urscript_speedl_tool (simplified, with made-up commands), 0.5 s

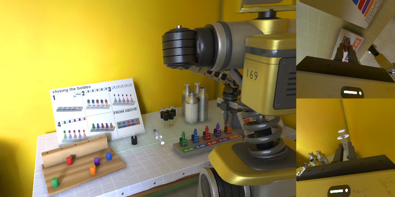R 536 248 1137, -11 2 99, 99 0 11, 15. L 361 467 982, 0 100 0, 53 0 -85, 15. Base. Camera 1293, -1 31 95, 100 4 0

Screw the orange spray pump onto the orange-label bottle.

right: speedl(in_tool([0.000, 0.000, 0.000, 0.00, 0.00, 0.00]), a=5)
right: rq_move(255)
left: speedl(in_tool([0.000, 0.000, 0.000, 0.00, 0.00, 0.00]), a=5)
left: rq_move(234)
set_base([0.000, 0.000, 0.000])
